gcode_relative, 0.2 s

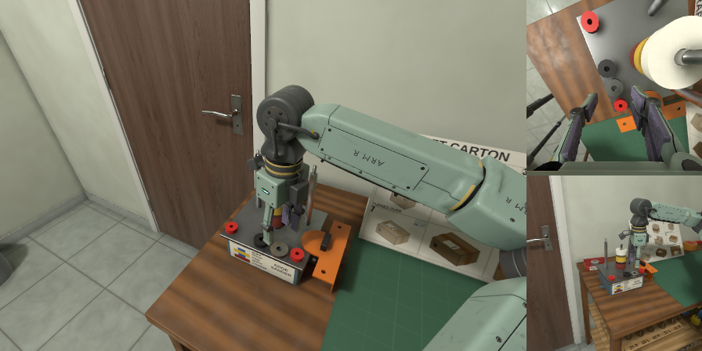R 582 132 158, 0 0 -100, 90 -43 0, 54. Base. Head 22 35. Camera 238 32 544, 76 30 -58, 37 -93 0

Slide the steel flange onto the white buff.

G91 G1 X-0.5 Y0.0 Z-25.0 A-0.1 B0.1 C4.0 S53.6
